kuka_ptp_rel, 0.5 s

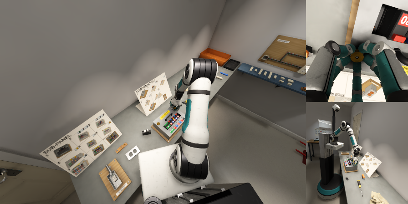R joints 20 41 107 0 32 -102, 541 -177 115, 0 0 -100, 15 99 0, 23, tips 0 -19 147, 18 -6 148, 12 16 147, -12 16 147, -19 -6 147. Torso joints 830. Base. Camera 17 168 921, 62 -15 -77, -23 -97 0

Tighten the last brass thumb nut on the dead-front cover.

PTP_REL {A1 0.14, A2 0.02, A3 0.10, A4 0.48, A5 -0.21, A6 54.33}
GRIP(4.7)
SET_thumb({thumb_x 0.0, thumb_y 19.7, thumb_z -12.6})
SET_index({index_x -28.9, index_y 8.9, index_z -19.3})
SET_middle({middle_x -17.4, middle_y -21.6, middle_z -18.5})
SET_ring({ring_x 16.4, ring_y -22.0, ring_z -18.5})
SET_little({little_x 25.7, little_y 8.4, little_z -18.8})
